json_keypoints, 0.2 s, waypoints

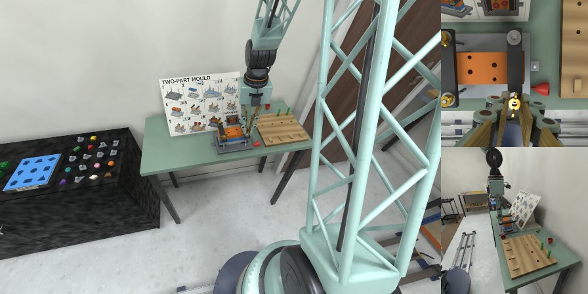R 629 -53 141, 0 0 -100, -15 -99 0, 17. Camera 56 195 726, 63 -13 -76, -20 -98 0
{"arm": {"points": [628.7, -53.1, 261.2, 631.5, -35.1, 141.2, 626.1, -71.4, 141.3]}}

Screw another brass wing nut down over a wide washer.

{"arm": {"points": [628.7, -54.2, 259.2, 630.8, -39.9, 139.2, 626.5, -68.6, 139.2]}}
